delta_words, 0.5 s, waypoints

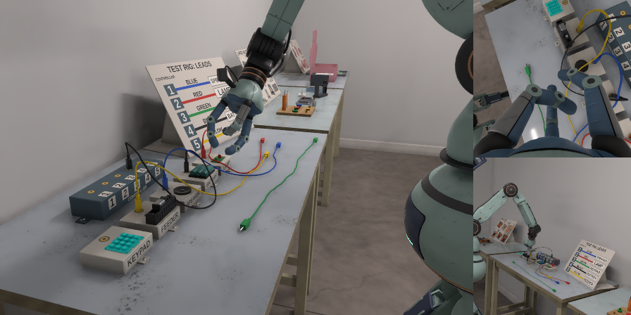R -24 237 764, -37 75 -55, -40 40 82, 28, tips 0 28 102, 17 10 147, -17 9 147. Base. Camera 378, 0 33 94, 100 0 0

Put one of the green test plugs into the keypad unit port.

R right 52 down 73 near 51 tipnear 15 cw 24 tipright 24 open 1t500500500i500500500m499499500 B500500500
